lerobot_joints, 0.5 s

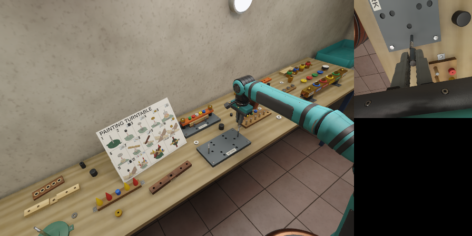R joints -46 5 91 0 84 84, 516 464 144, 0 0 -100, 63 78 0, 11. Base. Camera -304 449 840, 70 33 -64, 35 -93 -11
{"j1.pos": -45.7, "j2.pos": 4.9, "j3.pos": 90.6, "j4.pos": -0.3, "j5.pos": 84.2, "j6.pos": 84.5, "grip.pos": 10, "forward.pos": 0.0, "left.pos": 0.0, "turn_left.pos": 0.0}

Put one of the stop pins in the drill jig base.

{"j1.pos": -47.7, "j2.pos": 5.1, "j3.pos": 98.6, "j4.pos": 0.0, "j5.pos": 76.1, "j6.pos": 86.4, "grip.pos": 0, "forward.pos": 0.0, "left.pos": 0.0, "turn_left.pos": 0.0}
